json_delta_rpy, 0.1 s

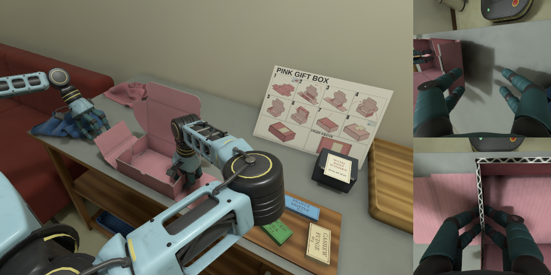R 486 -116 18, 0 0 -100, 0 100 0, 0, tips 17 -5 131, 19 7 131, -19 7 130, -19 -7 130. L 480 265 67, 0 -59 -81, -1 81 -59, 66, tips 19 41 131, 19 -41 131, -19 -40 131, -19 41 131. Base. Camera 63 -389 614, 70 34 -63, 48 -88 5

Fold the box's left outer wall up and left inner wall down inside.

{"left": {"position": {"x": -0.1, "y": -13.9, "z": 6.3}, "rotation": {"roll": -1.1, "pitch": -0.1, "yaw": 0.0}}}
